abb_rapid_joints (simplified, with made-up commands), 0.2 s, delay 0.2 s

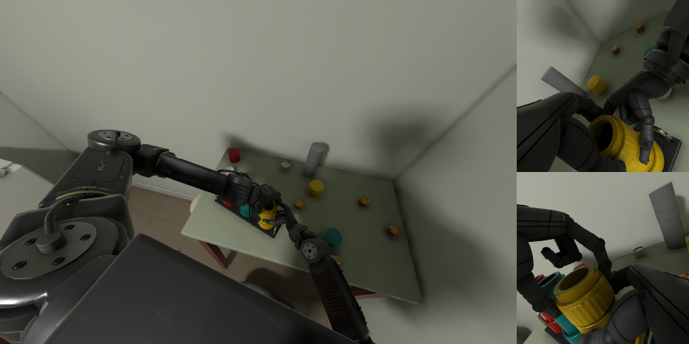R joints -3 11 -37 100 53 -24 29, 391 105 91, -8 94 -34, 100 8 0, 51, tips 13 6 105, 20 69 105, 5 70 105, -8 36 47, -18 35 43. L joints 67 55 -102 132 26 -55 61, 389 106 133, 0 0 -100, -82 57 0, 52, tips 13 -7 105, 20 -72 105, 5 -72 105, -8 -34 53, -17 -33 48. Torso joints 872. Base. Head 23 52. Camera 122 30 676, 57 24 -78, 39 -92 0
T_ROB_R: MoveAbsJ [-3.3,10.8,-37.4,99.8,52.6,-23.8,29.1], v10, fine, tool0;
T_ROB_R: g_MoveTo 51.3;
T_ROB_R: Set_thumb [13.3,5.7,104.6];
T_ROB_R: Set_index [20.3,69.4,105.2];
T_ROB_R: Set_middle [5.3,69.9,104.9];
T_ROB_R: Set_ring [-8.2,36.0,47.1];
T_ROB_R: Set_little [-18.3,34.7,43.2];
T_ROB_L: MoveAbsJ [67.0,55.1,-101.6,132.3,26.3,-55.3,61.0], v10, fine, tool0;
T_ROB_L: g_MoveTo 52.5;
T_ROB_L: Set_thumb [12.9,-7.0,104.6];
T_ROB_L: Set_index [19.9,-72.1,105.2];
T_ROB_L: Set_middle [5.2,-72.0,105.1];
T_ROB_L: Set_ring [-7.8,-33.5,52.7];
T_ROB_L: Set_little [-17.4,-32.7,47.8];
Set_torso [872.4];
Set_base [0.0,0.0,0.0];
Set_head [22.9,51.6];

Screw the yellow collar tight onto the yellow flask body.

T_ROB_R: MoveAbsJ [-3.3,10.8,-37.4,99.8,52.6,-23.9,29.2], v10, fine, tool0;
T_ROB_R: g_MoveTo 36.6;
T_ROB_R: Set_thumb [16.0,34.8,99.6];
T_ROB_R: Set_index [18.8,55.6,103.3];
T_ROB_R: Set_middle [4.9,56.9,102.3];
T_ROB_R: Set_ring [-8.3,35.4,46.7];
T_ROB_R: Set_little [-17.8,33.9,43.8];
T_ROB_L: MoveAbsJ [89.3,51.7,-122.2,119.2,83.0,-26.1,-16.2], v500, fine, tool0;
T_ROB_L: g_MoveTo 37.5;
T_ROB_L: Set_thumb [13.9,-29.7,101.7];
T_ROB_L: Set_index [19.0,-59.6,104.3];
T_ROB_L: Set_middle [5.2,-59.1,103.1];
T_ROB_L: Set_ring [-8.3,-33.5,50.0];
T_ROB_L: Set_little [-17.1,-32.7,45.1];
Set_base [0.0,-0.1,0.0];
